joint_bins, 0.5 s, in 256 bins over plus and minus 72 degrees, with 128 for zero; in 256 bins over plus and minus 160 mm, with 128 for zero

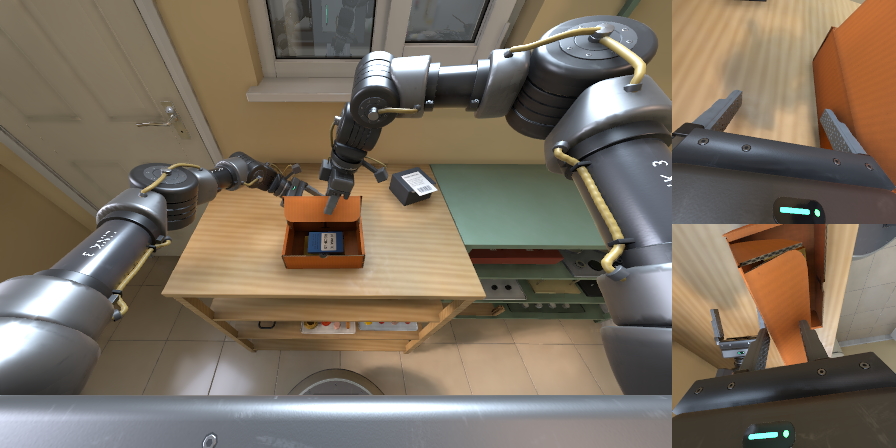R joints 108 8 -104 90 -60 18 87, 539 18 194, 2 29 -96, -100 0 -2, 42. L joints 79 13 -113 41 -25 57 -127, 667 62 41, -10 -81 -58, -99 11 3, 110. Torso joints 727. Base. Head 0 50. Camera 127 0 599, 64 0 -77, 0 -100 0

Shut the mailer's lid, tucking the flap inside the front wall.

127 130 129 141 129 113 137 103 128 128 128 128 128 128 128 255 128 128 128 128 128 128
